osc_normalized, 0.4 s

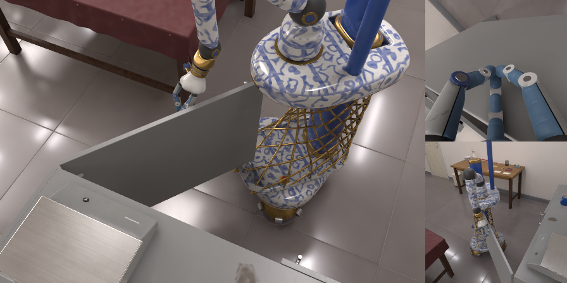R 468 -34 788, 50 18 -85, -75 57 -32, 0, tips 0 -8 147, 6 3 148, -6 3 148. Camera 684 902 2059, -18 -51 -84, -94 35 -1

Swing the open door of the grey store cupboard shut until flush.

[-0.043, 0.419, -0.004, -0.003, 0.037, 0.105, 1.00, 0.000, 0.000, 0.000, 0.008, 0.000, -0.001, 0.000, 0.000, 0.000]
